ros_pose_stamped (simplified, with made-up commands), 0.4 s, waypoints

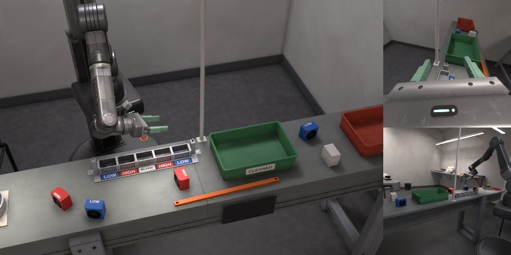R 532 43 947, 12 95 -28, 98 -6 21, 76. Base. Camera 1651 -447 2097, -63 35 -69, 49 87 -1
pose: {position: {x: 0.5321, y: 0.0431, z: 0.9474}, orientation: {x: -0.539, y: -0.592, z: -0.491, w: 0.344}}
gripper: {position: 0.0760}
base: {forward: 0.0000, left: 0.0000, turn_left: 0.000}

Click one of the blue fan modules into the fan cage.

pose: {position: {x: 0.5857, y: -0.1055, z: 0.9018}, orientation: {x: -0.683, y: -0.536, z: -0.427, w: 0.252}}
